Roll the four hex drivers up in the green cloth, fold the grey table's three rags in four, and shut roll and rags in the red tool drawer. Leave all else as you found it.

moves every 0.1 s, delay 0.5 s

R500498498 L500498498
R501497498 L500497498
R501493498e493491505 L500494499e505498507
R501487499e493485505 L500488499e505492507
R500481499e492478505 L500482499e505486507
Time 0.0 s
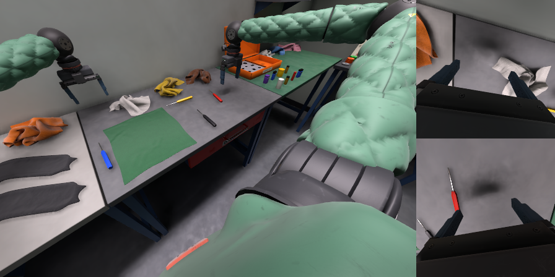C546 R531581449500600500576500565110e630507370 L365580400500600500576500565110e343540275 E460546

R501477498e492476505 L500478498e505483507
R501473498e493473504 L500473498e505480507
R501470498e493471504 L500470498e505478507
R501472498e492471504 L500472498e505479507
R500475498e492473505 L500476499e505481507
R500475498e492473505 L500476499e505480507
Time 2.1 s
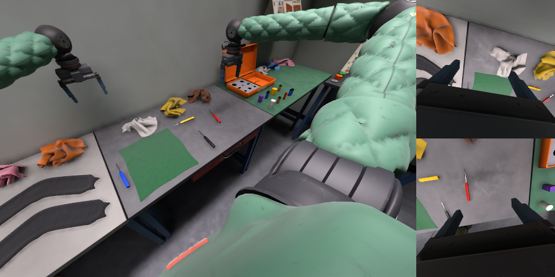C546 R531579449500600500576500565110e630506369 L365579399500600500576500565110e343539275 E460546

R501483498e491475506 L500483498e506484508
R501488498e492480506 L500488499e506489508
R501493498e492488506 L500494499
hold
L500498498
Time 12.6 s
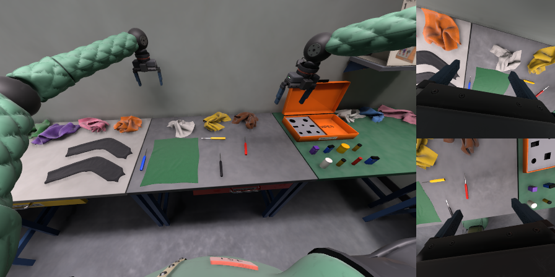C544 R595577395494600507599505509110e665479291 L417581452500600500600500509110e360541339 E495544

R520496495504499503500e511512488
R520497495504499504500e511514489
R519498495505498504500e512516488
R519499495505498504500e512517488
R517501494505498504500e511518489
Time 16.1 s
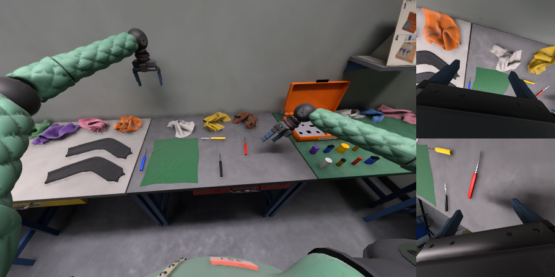C544 R580635391449586499575545549110e682580288 L417581452500600500600500509110e360541339 E495544

R466503511505485495500e472505541
R467502510505485495500e472503540
R468500510505485494500e472500539
R470499509505486494500e472499537
R471498509505486494500e471496536
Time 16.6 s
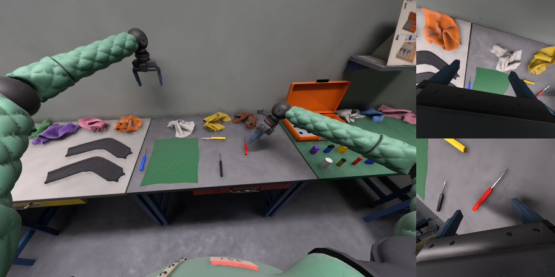C544 R562640398456590493560535572110e671585307 L417581452500600500600500509110e360541338 E495544

R473498509505486494500e471495535
R474496509505487494500e471492534
R477496508504488494500e472493531
R478495508504488493500e473492529
R479494507504489493500e474491527
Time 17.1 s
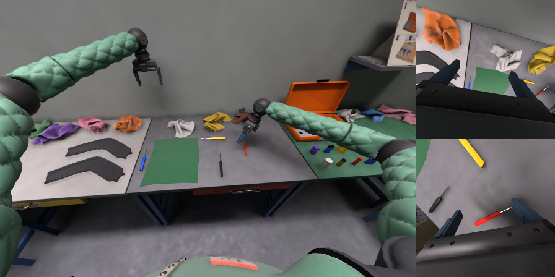C544 R547641403468594491542523588110e659583324 L417581452500600500600500509110e360541338 E495544

R481494507504490494500e475491525
R484494507504490494500e476491523
R485494507504491494500e477491521
R487494506503492495500e478491519
R488494505503493495500e480491517
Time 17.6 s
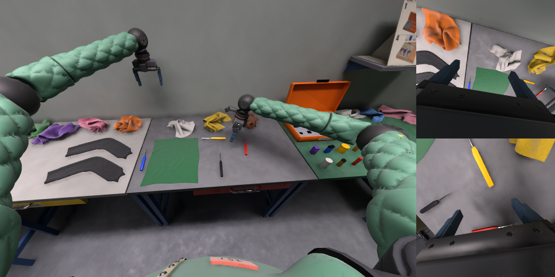C544 R535640408480598492524513596110e648578337 L417581451500600500600500509110e360541338 E495544

R490494504503493495500e480494516
R490494504503494496500e481494515
R492495504502494496500e483494513
R494495503502495497500e485495511
R494495502502496497500e486496510
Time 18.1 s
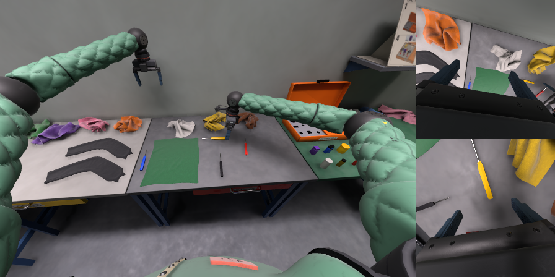C544 R528637411491599496509505599110e640571346 L417581451500600500600500509110e360541338 E495544

R496496502502497497500e487497509
R497497501501498498500e488498508
R498497501501498499500e490501506
Re492501505
R499498499
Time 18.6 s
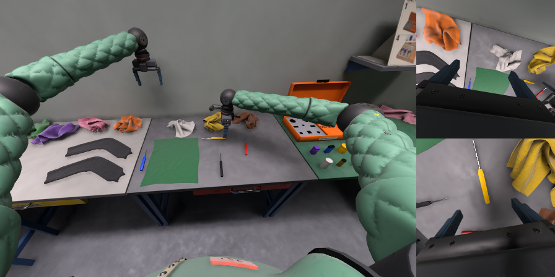C544 R524635414498600499500501600110e634567350 L417581451500600500600500509110e360541338 E495544

hold
hold
hold
hold
hold
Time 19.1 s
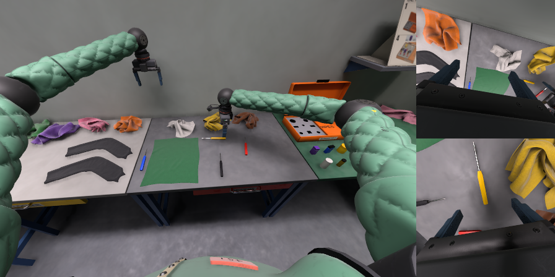C544 R523635414500600500497500600110e633565352 L417581451500600500600500509110e360541338 E495544

R501498498
R501497498
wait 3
L500501495
L500504489500500500494
L499510480
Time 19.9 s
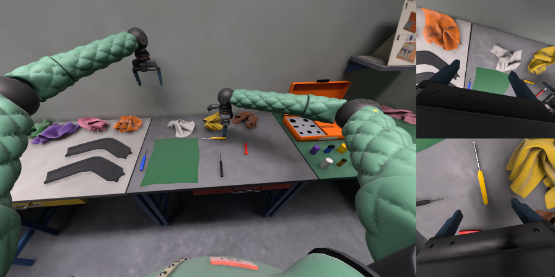C544 R523634414500600500497500600110e633565352 L417581451500600500600500509110e360541338 E495544

L498515471500500500487
L497519464
L497521460500499500494e479514483
L498523458e479513481
L498524458500500499494e480515481
L498523458500500499500e482515482
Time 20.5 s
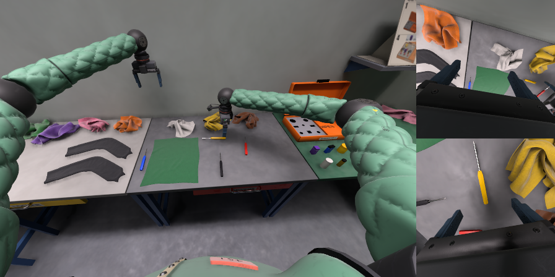C544 R523634414500600500497500600110e633565351 L417584446500600500600500509097e354544334 E495544

L498524458499500500493e481515479
L498523458e483514480
L498523458499499500494e484514480
L498523458e484513479
L498524457500500499493e485514479
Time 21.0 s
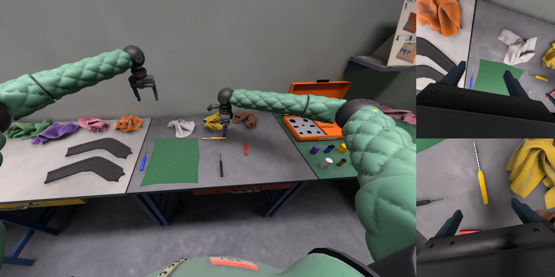C544 R523635414500600500497500600110e633565352 L416596426500600501600500509085e341550321 E495544

L498523458500500499500e485512478
L498523459500500500494e487511480
L499524458e488511480
L499523459499500500494e488510480
L498523458
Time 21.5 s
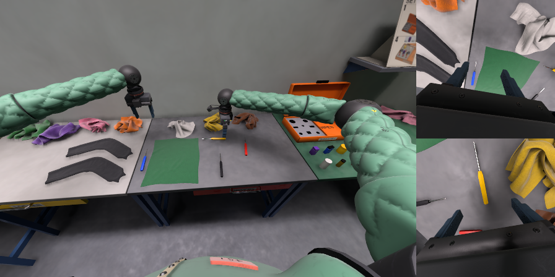C544 R523635414500600500497500600110e633565352 L414610405500600500599500510065e330556308 E495544

L498523458500499500493
L498522458500499500500
L498523459500500500496
L499521462
L500518467
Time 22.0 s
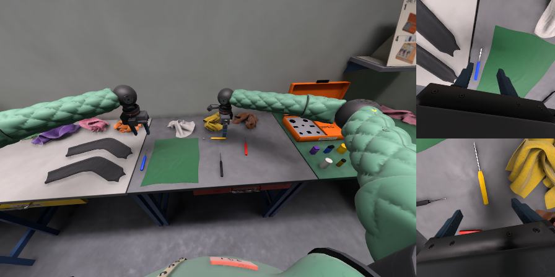C544 R523634415500600500497500600110e633565352 L413622384500600500599500510053e322559294 E495544

L500512476e496501491
L500508484e499500497
Le500500501
L501500497499499500497
hold
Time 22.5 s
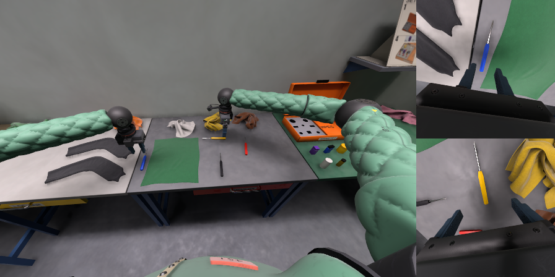C544 R523634415500600500497500600110e633565353 L412634365500600501599500511042e316563282 E495544

L501499499500500500500
hold
hold
L501498499
hold
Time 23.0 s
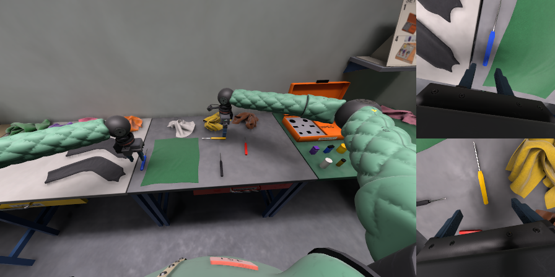C544 R523635415500600500497500600110e633565353 L412637359500600500599500511042e315563280 E495544

hold
hold
L501498499
L502497498
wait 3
R500501499500500500493 L501500500
R500504499500501500471 L501502501500500500497
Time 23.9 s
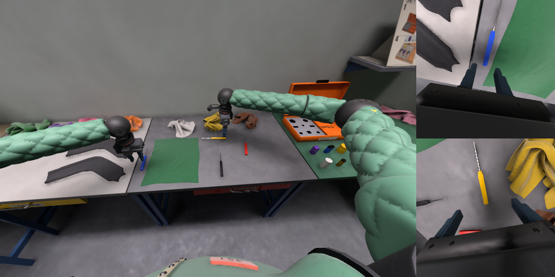C544 R523634415500600500497500600110e633565353 L412637359500600500599500511039e315563280 E495544

R499510498 L500506503
R499515498500502500460 L500510504
R498519498500502500500 L500514504500500500497
R499521498500502500481 L501516503500501500496
R500522498500502500500 L501518502
R500522499500502500496 L502519501
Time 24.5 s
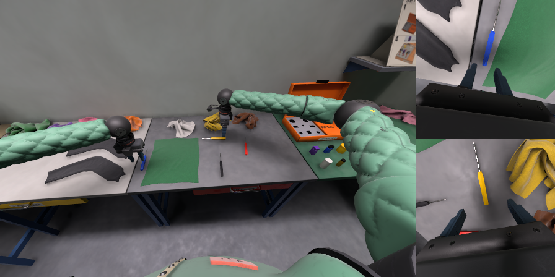C544 R523637415500600500498500600081e632566353 L412638360500600500599500511036e315563280 E495544

R501520499 L501519500
R501516499 L501516499
R501510499 L501512499
R500506499 L501506499
R501502499 L500502499
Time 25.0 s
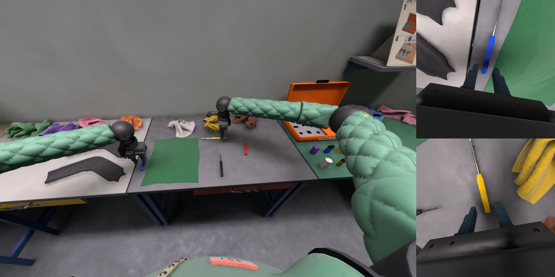C544 R522648414500600500501500600038e631572353 L412648361500600499599500510032e317567282 E495544

R501501499
hold
R501499499500500500463 L501498499501500500468
R501498499
hold
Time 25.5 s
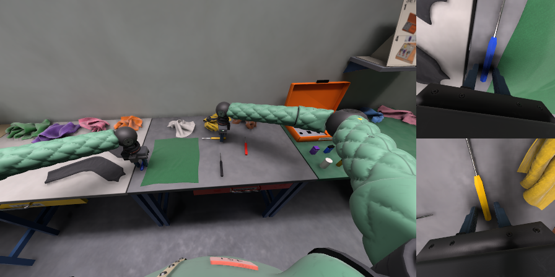C544 R522654414500600500502500600038e630575352 L412653361501600500599500510032e317569282 E495544

hold
hold
hold
hold
hold
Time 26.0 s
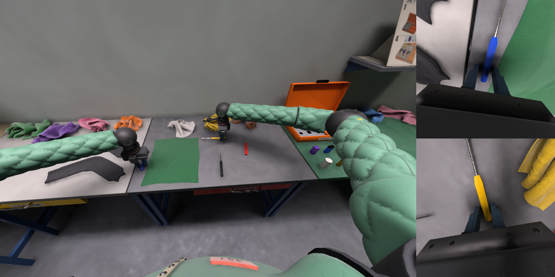C544 R522654414500600500502500600015e630575352 L412654361501600500599499510015e317569282 E495544

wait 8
R501495499 L501494500
R501491499 L501489500
R499483498 L500481500
R497478497e497491504 L500477500500501501500
R494479497 L500480501500507501500
R490485497500499500500 L500487502499513500500e502495507
R480493495500498500500 L499492503499517500500e502495507
R470497494500498500500 L498493504500518500500e502497506
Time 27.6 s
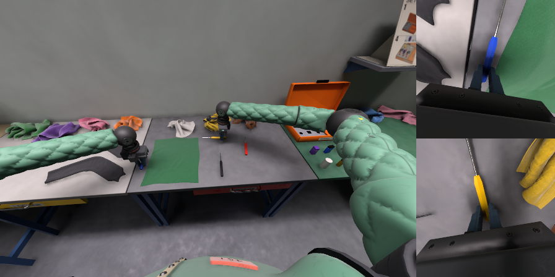C544 R522651414500600500502500600015e630574352 L411650361501600500599499510015e317568281 E495544

R461499492500498500500 L499494503500519500500e502498506
R453499491500498501500 L499494504500518500500
R446498489501497501500 L499493505501519500500
R445499489e451507519 L498494505501519500500
R446498490500498500500e450505518 L498495506500518500500
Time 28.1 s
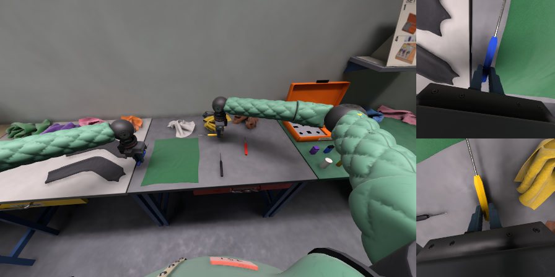C544 R513645412501600500500500600015e625571356 L410644363500600500599500488015e316565282 E495544

R447498490500498500500e449506516 L498495507500518501500
R453499491500498500500e455507512 L498496508500518501500
R460499492500498501500e460506509 L499495508500519500500
R472498494500498501500 L499496508500519500500
R481500495501498501500 L498495509501518500500
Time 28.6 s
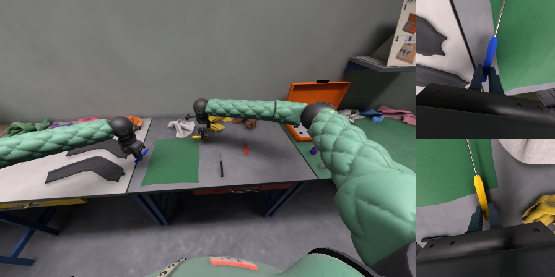C544 R486645408500600500496500600015e605573365 L410642366501600500590499456015e317563283 E495544

R488505496 L498496510501518500500
R492511496 L498496511500519500500
R496515498 L497497512500519500500
R498516498 L497498512500518500500
R499511499500500500500 L497498512500518500500
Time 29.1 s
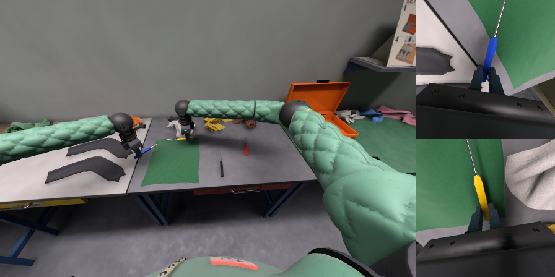C544 R468645404500600500492500600015e589575369 L408641371500600500571500429015e318563285 E495544

R500507498 L497497513500519501500e506498513
L496497514501519501500e506497513
R501500499500500500510 L497497514501518500500
R501498499500500500505 L497498513500516500500
L497498512500515500500
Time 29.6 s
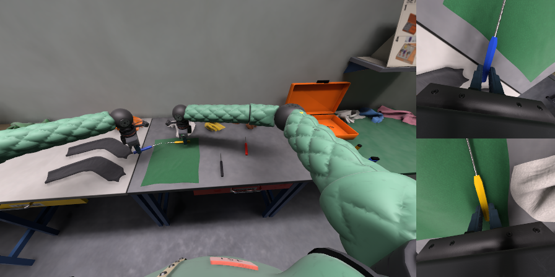C544 R465653404500600500492500600015e586579368 L406640377501600499544499410015e320562288 E495544

L498498509500510500500
L499498505501506500500
L500498502501503500500
hold
hold
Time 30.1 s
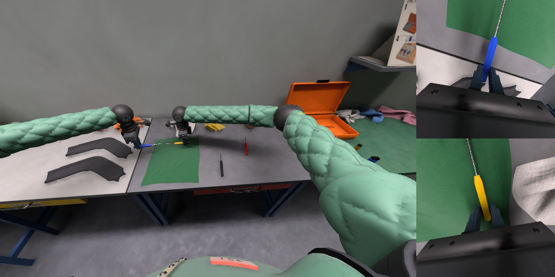C544 R465653403500600500492500600020e586580368 L404639384500600500514500401015e321561292 E495544

hold
R501494500
R501489499
R502481499
R504476498500501500500e498489503
R506479499500506500500
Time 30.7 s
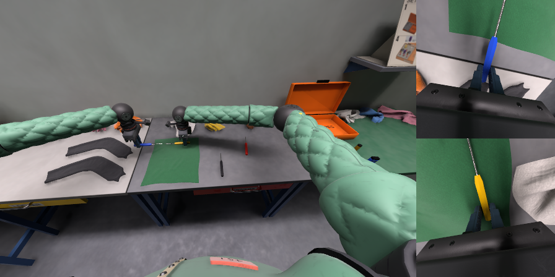C544 R465653403500600500492500600020e586580368 L404639386501600500508500400015e321561292 E495544

R508486498500512500503
R512495497500515500500
R516495497500517500500
R521496497500519500500
R524496495500519500500
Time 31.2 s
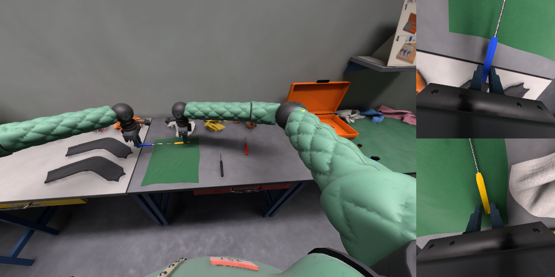C544 R466645403500600500495500600020e588575369 L404639386501600500508500400015e321561292 E495544

R529496495500518500500
R531495495500518500503e523500493 L502498499
R535496496500519500500 L506498501
R536496495500518500500 L511498502
R538497494500518500500 L521499505
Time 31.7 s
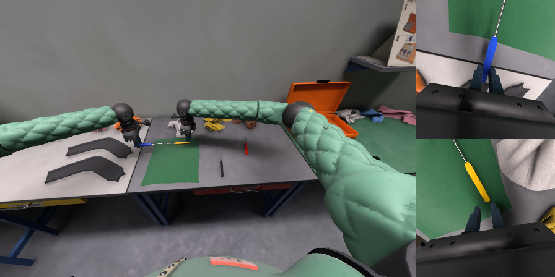C544 R475643402500600500525500597023e596576367 L404639386501600500508500400015e321561292 E495544

R540497494500518500500 L530499508
R542498493500518500500e532501485 L537501510
R544498493499518500503e533499484 L539502510
R544497493499519500500 L538503509
R544497493500519500500 L534503508500500500500e523507530
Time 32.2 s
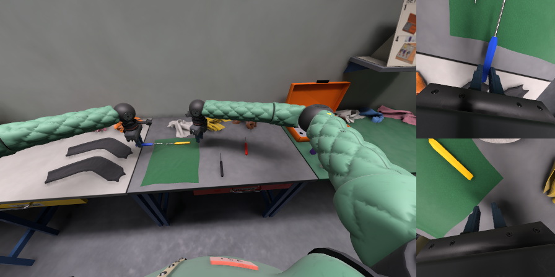C544 R492642400500600500555500584026e612576361 L408639387501600500508500400015e323561295 E495544

R542497493500518500500 L529504507e522506527
R543497492500518500503 L526505506e520506524
R543498492500518500500 L521507504
R542498492500519500500 L517507504
R539498492500519500500 L513510503
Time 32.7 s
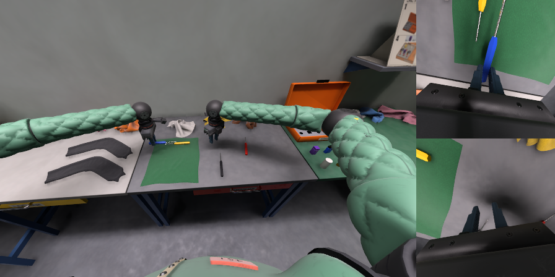C544 R513641397500600500579500561029e630575352 L425641392500600500508500400015e332564309 E495544

R537499493500518500500 L509513502
R534498493500518500500e522495481 L506515501
R532498492499518500503e519497482 L505515500
R530498492499518499500e516498484 L502512499
R527499492500518499504e514500485 L500507499
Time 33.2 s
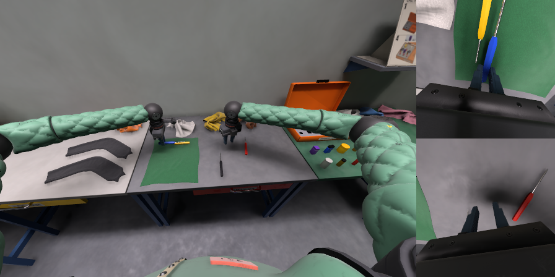C544 R534641393500600500595500532032e648575339 L435646395500600500508500400015e338567317 E495544

R522499493500518500500 L499502500
R518500493500516500500 L500500499500500500510
R514504494500510500500 L500499499500500500505
R509509495
R505509496
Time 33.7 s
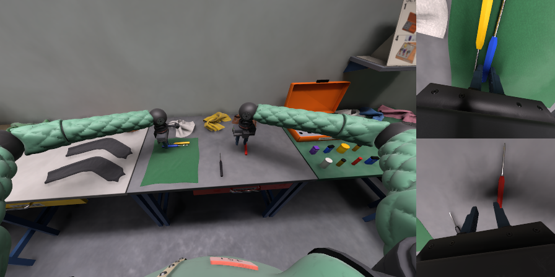C544 R550641390500600500600500500036e659572328 L437653396500600500508500400015e340571318 E495544

R503507497
hold
R500500498
hold
hold
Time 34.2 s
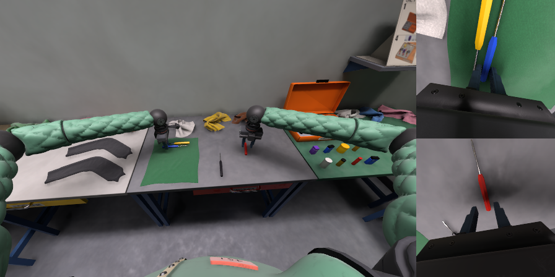C544 R556644388500600500599500485036e664573323 L437653396500600500508500400020e340571319 E495544

hold
hold
hold
R498498500 L498499499
hold
R498498499
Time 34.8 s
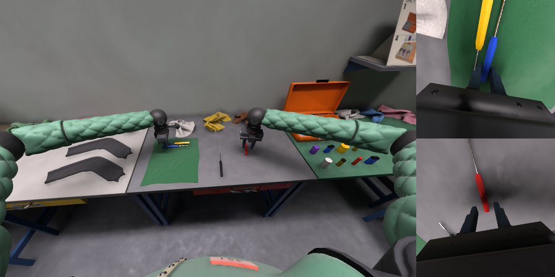C544 R557645387500600500599500485036e664573322 L437653396500600500508500400020e340571319 E495544

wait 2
R500501499 L499494499
R500504499500501500497 L499489499
R500508499 L500481499
R500512500 L502477498500499500500
R500514500 L504480496500495500500
R500514499 L506489494500490500503
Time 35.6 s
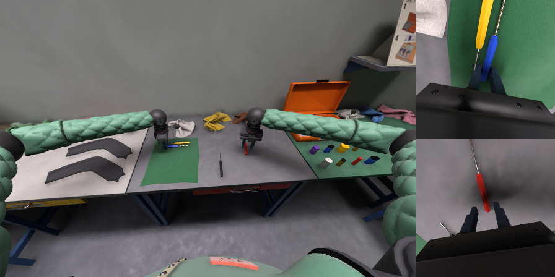C544 R556645387500600500599500485036e664574322 L437653396500600500508500400020e340571318 E495544

R500511499 L510494493500486500500e506499507
R499506499500500500467 L515495491500484500500e508500509
R499501499 L519495488500484500500
L522496486500484500500
L526496485500484500500
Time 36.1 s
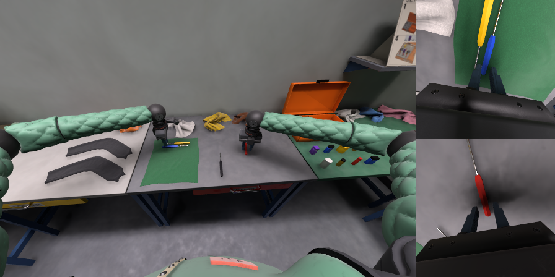C544 R556651388500600500599500485033e663576322 L438645395500600500513500401020e339568318 E495544

L530496483500484500503
L531496482500484500500
L533497481500484500500
L536497479500484500500
L537498479500484499503e521508517
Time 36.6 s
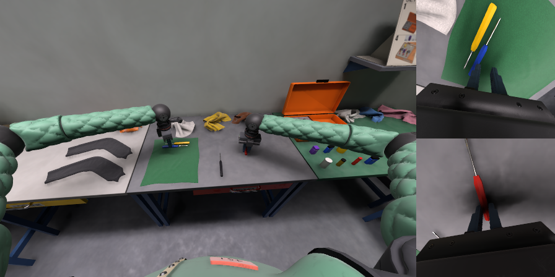C544 R556653387500600500599500485015e663577322 L447643390500600500540500408023e343569322 E495544

R500495500 L538497478500484499500
R500490500 L539497478500484500500
R499481500e498493505 L539497478499484500500
R499475500501498500500e498491505 L539498478500484500500
R499479501500492500500e497492506 L538498478500484499500
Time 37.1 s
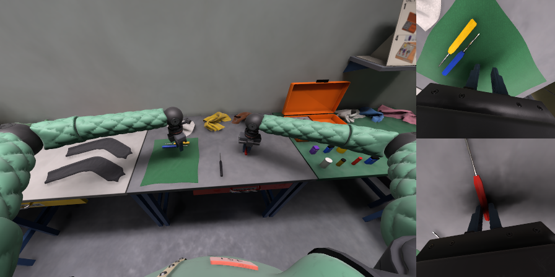C544 R556653387500600499599500485015e663577322 L464642381500600500564501423029e351572329 E495544

R499487502500486500500 L539498477500484499504
R500493503500483499500 L537497479500483500500
R500495503500481499500 L535498480500484500504
R500495503500480500500 L534499481500484500500e531512514
R500494503500480500500 L531499482500484499500e529511512
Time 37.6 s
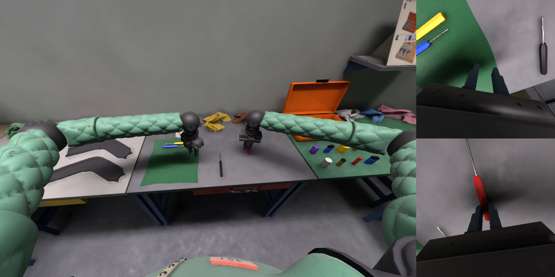C544 R556647388500600500599500487015e663573323 L484641370500600500584500445029e364578338 E495544

R500494503500481500500 L528498483500484500500
R500495503501481500500 L525498484500484500500
R500496504501481500500 L522498487500484500500
R501496504500480500500 L518500489500485499503
R500496504500480500500e495498506 L514505491500490499500
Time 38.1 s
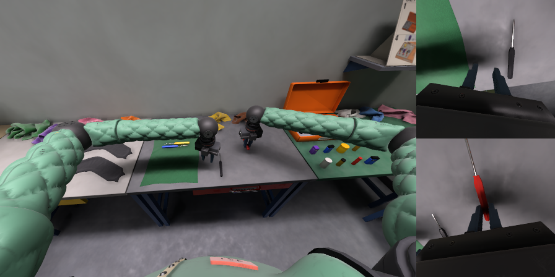C544 R556644390500600500598500519015e663572324 L503641360500600500596500471034e379583345 E495544

R500496504500481500500e496495506 L509509493
R500496504500481500500e495498506 L505509496
R501496505500481500500e496499505 L503507497
R502497505500480500500 L501503498
R502497505501481500500
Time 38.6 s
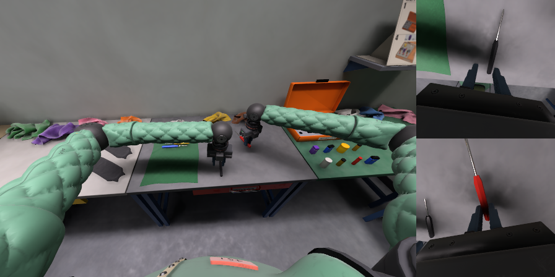C544 R557642392500600500586500551015e662570324 L514641354500600500600500499037e389589348 E495544

R501497505501481500500
R501497506500480500500
R501497507500480500500
R502497507500481500500
R502497507501481499500
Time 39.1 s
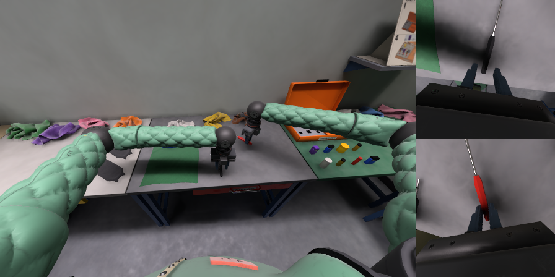C544 R558641395500600500563501577015e662568325 L517645352500600500600500500037e391591348 E495544

R502498507501481499500
R502498507500481500500
R502498508500481500500e495499506
R502498507500482500500e494498507
R501498506500485500500e495499506
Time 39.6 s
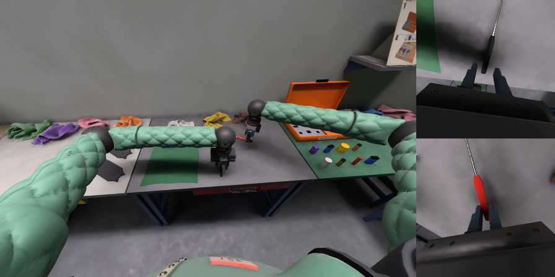C544 R559641399500600500533501594015e661568326 L517645352500600500600500500037e391591348 E495544

R501498504500489500500
R501498502500494500500
R500498500500497500500
hold
hold
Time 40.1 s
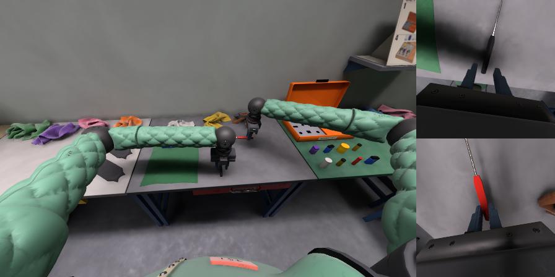C544 R560641403500600500500500600015e660566328 L517645352500600500600500500037e391591348 E495544

hold
L499501499
L499504499500500500497
L500509499
L500512500
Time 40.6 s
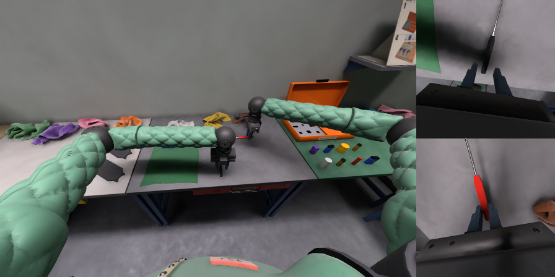C544 R561641404500600500492500600015e660566328 L517645352500600500600500500037e391591348 E495544

L500514500
L500514500
L500510499
L499506499
L499502499
L499500499
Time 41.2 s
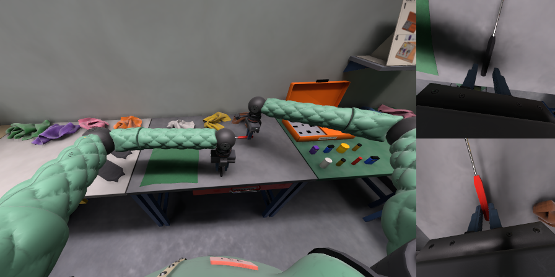C544 R561641404500600500492500600015e660566328 L517649353500600500600500500034e391594347 E495544

hold
L499499499500500500466
hold
hold
hold
